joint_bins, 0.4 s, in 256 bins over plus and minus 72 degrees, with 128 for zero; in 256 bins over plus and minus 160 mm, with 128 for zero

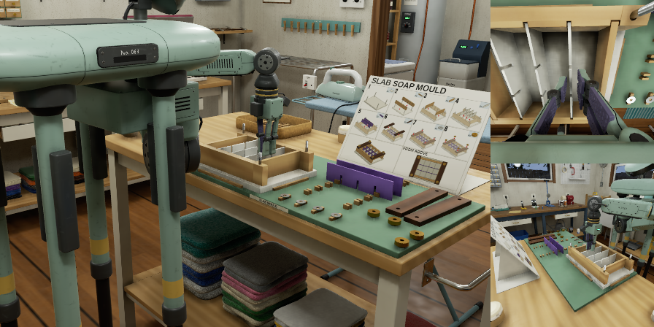R joints -70 111 69 125 62 94 -53, 580 10 938, 0 0 -100, -12 -99 0, 18. Torso joints 584. Base. Camera -531 -917 1354, 71 64 -31, 67 -74 1

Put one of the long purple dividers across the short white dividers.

154 130 124 110 126 138 163 45 128 128 128 128
